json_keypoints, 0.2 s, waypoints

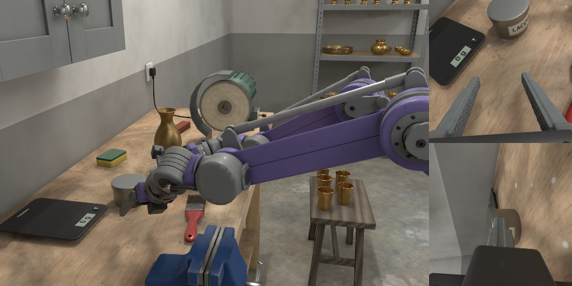R 803 -306 59, 85 47 -25, -22 -12 -97, 0. L 753 -72 67, 56 -48 -68, -75 -63 -17, 66. Camera 400 692 528, 21 -92 -34, -98 -22 -1
{"right": {"points": [700.9, -361.7, 88.7, 804.8, -304.5, 68.3, 800.4, -306.8, 48.9]}, "left": {"points": [685.7, -15.0, 148.3, 720.2, -99.5, 59.4, 785.0, -45.0, 74.3]}}

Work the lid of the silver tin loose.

{"right": {"points": [723.5, -351.4, 73.4, 830.2, -299.5, 53.2, 825.6, -301.5, 33.9]}, "left": {"points": [688.0, -17.1, 147.2, 721.4, -100.3, 56.5, 786.4, -46.0, 71.5]}}
